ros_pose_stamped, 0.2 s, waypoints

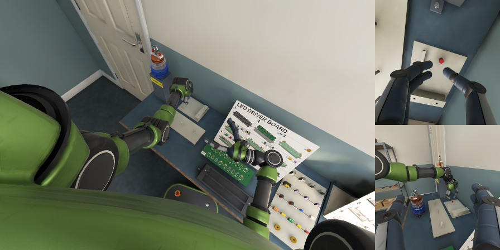R 417 -12 298, 53 85 0, 85 -53 0, 126, tips 0 -75 146, 12 74 147, -12 74 147. L 699 239 59, 0 0 -100, 99 -12 0, 20, tips 0 19 145, 12 -18 147, -12 -18 147. Camera 94 21 925, 43 15 -89, 33 -94 0
right_pose: {position: {x: 0.4174, y: -0.0120, z: 0.2978}, orientation: {x: -0.618, y: -0.343, z: -0.619, w: 0.343}}
right_gripper: {position: 0.1261}
right_thumb: {thumb_x: 0.0000, thumb_y: -0.0749, thumb_z: 0.1456}
right_index: {index_x: 0.0115, index_y: 0.0737, index_z: 0.1467}
right_middle: {middle_x: -0.0115, middle_y: 0.0737, middle_z: 0.1467}
left_pose: {position: {x: 0.6985, y: 0.2388, z: 0.0591}, orientation: {x: -0.748, y: -0.663, z: 0.001, w: 0.000}}
left_gripper: {position: 0.0199}
left_thumb: {thumb_x: 0.0000, thumb_y: 0.0193, thumb_z: 0.1453}
left_index: {index_x: 0.0115, index_y: -0.0177, index_z: 0.1467}
left_middle: {middle_x: -0.0115, middle_y: -0.0176, middle_z: 0.1468}

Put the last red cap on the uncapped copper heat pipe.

right_pose: {position: {x: 0.4176, y: -0.0117, z: 0.2975}, orientation: {x: -0.617, y: -0.342, z: -0.620, w: 0.343}}
right_thumb: {thumb_x: 0.0000, thumb_y: -0.0748, thumb_z: 0.1456}
right_index: {index_x: 0.0115, index_y: 0.0736, index_z: 0.1468}
right_middle: {middle_x: -0.0115, middle_y: 0.0736, middle_z: 0.1468}
left_pose: {position: {x: 0.7057, y: 0.2367, z: 0.0314}, orientation: {x: -0.748, y: -0.663, z: 0.005, w: 0.004}}
left_gripper: {position: 0.0206}
left_thumb: {thumb_x: 0.0000, thumb_y: 0.0195, thumb_z: 0.1459}
left_index: {index_x: 0.0115, index_y: -0.0178, index_z: 0.1466}
left_middle: {middle_x: -0.0115, middle_y: -0.0172, middle_z: 0.1472}
